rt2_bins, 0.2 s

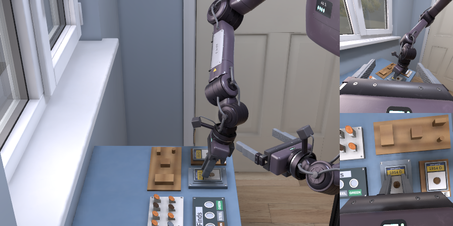R 385 -156 37, 32 -14 -94, -40 -92 0, 25. L 346 54 262, 21 -98 -7, -98 -20 -6, 110. Camera 926 927 948, -32 -80 -51, -93 38 -2

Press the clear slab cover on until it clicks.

0 127 128 144 126 124 128 105 129 128 128 128 129 128 0
